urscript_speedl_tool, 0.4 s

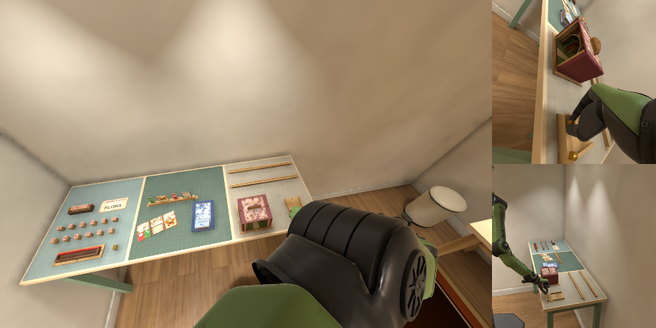R 255 847 378, 21 91 37, -87 0 49, 0, tips 15 36 124, 16 58 125, 7 44 66, -10 41 57. Base. Head -43 49. Camera 886, 0 76 65, 100 0 0

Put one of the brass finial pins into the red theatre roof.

speedl(in_tool([-0.025, 0.006, -0.050, -0.08, 0.00, -0.19]), a=5)
rq_move(255)
set_thumb([0.000, 0.000, 0.000])
set_index([0.000, 0.000, 0.000])
set_middle([0.000, 0.003, -0.008])
set_ring([0.000, 0.003, -0.003])
set_base([0.000, 0.000, 0.000])
set_head([0.00, 0.00])
